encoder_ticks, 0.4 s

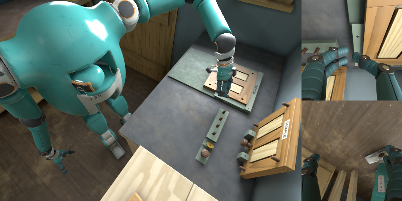R joints -9 7 41 30 -106 30 -72, -34 -403 358, 23 4 -97, -78 61 -16, 126, tips 0 -75 146, 12 74 147, -12 74 147. L joints 63 93 -62 109 76 -53 -47, 510 407 922, 45 -1 -89, -3 100 -3, 6, tips 0 9 143, 12 -14 145, -12 -14 145. Torso joints 469. Base. Camera 540 -124 1461, -39 39 -83, 72 70 -1
1944,2123,2517,2388,845,2394,1232,126,0,-75,146,12,74,147,-12,74,147,2764,3102,1347,3289,2913,1444,1508,6,0,9,143,12,-14,145,-12,-14,145,469,0,0,2048

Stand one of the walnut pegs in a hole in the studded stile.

1944,2122,2517,2390,845,2394,1232,126,0,-75,146,12,74,147,-12,74,147,2776,3021,1371,3245,2900,1410,1832,18,0,18,145,12,-17,146,-12,-17,146,469,0,0,2048
